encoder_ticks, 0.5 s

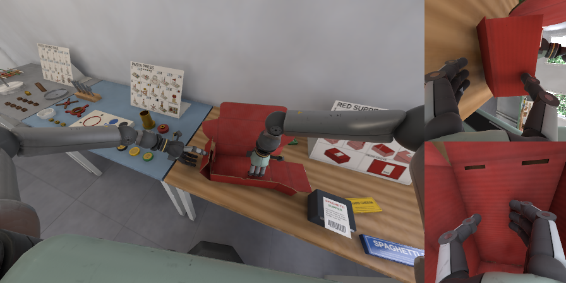R joints 96 30 -115 104 -65 -8 -18, 531 -138 25, 15 0 -99, -99 -2 -15, 51, tips 0 -35 145, 23 33 146, 0 33 146, -23 33 146. L joints 87 63 -118 106 -14 29 -136, 505 130 85, 10 -86 -50, -17 -51 84, 97, tips 0 58 145, 23 -56 147, 0 -56 146, -23 -57 146. Torso joints 681. Base. Camera 129 12 627, 66 9 -74, 14 -99 0
3146,2384,743,3227,1308,1958,1842,51,0,-35,145,23,33,146,0,33,146,-23,33,146,3041,2760,708,3260,1894,2375,502,97,0,58,145,23,-56,147,0,-56,146,-23,-57,146,681,0,0,2048

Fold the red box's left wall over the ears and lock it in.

3130,2383,732,3231,1324,1927,1846,56,0,-34,145,23,41,148,0,38,148,-23,44,149,3007,2706,732,3277,1925,2305,521,97,0,59,144,23,-57,146,0,-56,146,-23,-57,147,681,0,0,2048
